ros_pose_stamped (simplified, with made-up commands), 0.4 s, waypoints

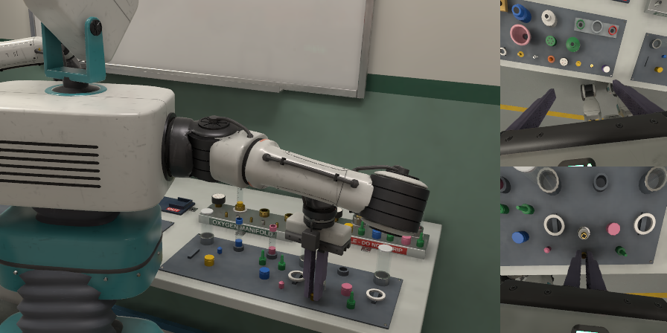R 202 -435 787, 0 0 -100, -45 -89 0, 10. L 366 141 1008, 0 0 -100, 0 -100 0, 128. Base. Camera -821 -373 1435, 94 8 -34, 9 -100 3
right_pose: {position: {x: 0.2020, y: -0.4354, z: 0.7867}, orientation: {x: 0.973, y: -0.232, z: 0.000, w: 0.000}}
right_gripper: {position: 0.0104}
left_pose: {position: {x: 0.3661, y: 0.1415, z: 1.0078}, orientation: {x: 1.000, y: 0.000, z: 0.000, w: 0.000}}
left_gripper: {position: 0.1280}
base: {forward: 0.0000, left: 0.0000, turn_left: 0.000}

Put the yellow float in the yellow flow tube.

right_pose: {position: {x: 0.2480, y: -0.4121, z: 0.8552}, orientation: {x: 0.975, y: -0.221, z: 0.002, w: 0.000}}
right_gripper: {position: 0.0078}
base: {forward: -0.0001, left: 0.0000, turn_left: 0.000}
